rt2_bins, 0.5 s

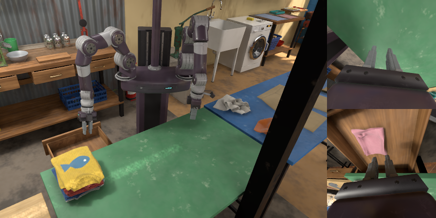R 288 -413 824, 34 -5 -94, -42 88 -20, 23. L 350 185 973, 0 -3 -100, 99 -15 0, 30. Base. Camera 1399 -144 1709, -83 13 -55, 11 99 6

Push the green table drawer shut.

0 72 117 137 147 121 134 223 128 128 128 128 128 128 173 128 128 128
